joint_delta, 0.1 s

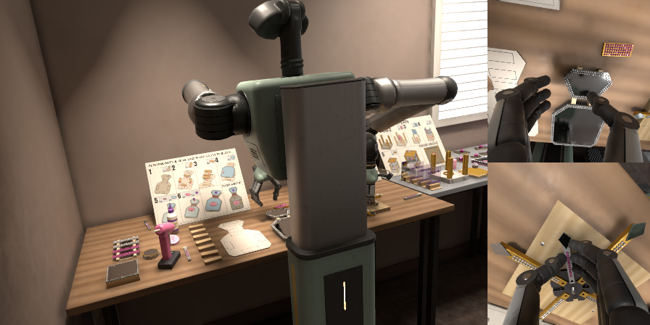R joints 64 91 -97 127 -62 -19 -11, 287 -427 37, 0 0 -100, -66 75 0, 4, tips 0 -12 144, 23 8 147, 0 10 146, -23 11 146. L joints 103 2 -122 106 -56 4 -75, 414 -21 88, 0 0 -100, 6 -100 0, 57, tips 0 38 145, 23 -37 147, 0 -36 147, -23 -37 147. Torso joints 759. Base. Camera -872 442 605, 93 -27 -25, -31 -95 -10

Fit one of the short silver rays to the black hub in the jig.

R496497497495508497496496t500523488i500485493m500487495r500486494 L500500500500500500500501t500500500i500500500m500500500r500500500 B500500500
